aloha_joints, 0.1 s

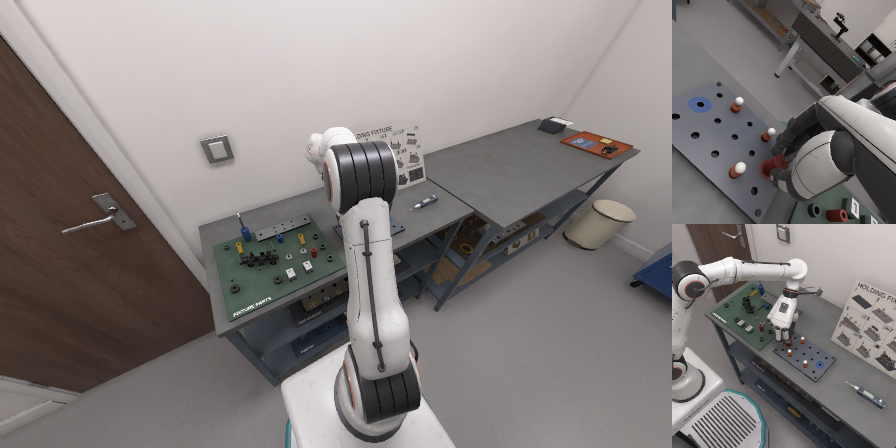R joints 15 28 87 -59 120 113, 505 -210 68, 0 -1 -100, -97 -23 0, 17, tips 19 45 176, 34 83 178, 9 85 178, -15 61 80, -31 59 72. Torso joints 438. Base. Head -28 45. Camera 14 117 658, 63 -34 -70, -47 -88 0
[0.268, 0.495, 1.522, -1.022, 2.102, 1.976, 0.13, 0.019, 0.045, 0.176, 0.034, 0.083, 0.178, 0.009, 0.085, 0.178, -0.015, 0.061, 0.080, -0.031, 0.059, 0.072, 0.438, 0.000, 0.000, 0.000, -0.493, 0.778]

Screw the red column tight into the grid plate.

[0.355, 0.580, 1.391, -0.931, 2.287, 2.156, 0.01, 0.025, 0.071, 0.167, 0.031, 0.070, 0.173, 0.008, 0.071, 0.172, -0.015, 0.061, 0.079, -0.030, 0.058, 0.073, 0.438, 0.000, 0.000, 0.000, -0.492, 0.778]
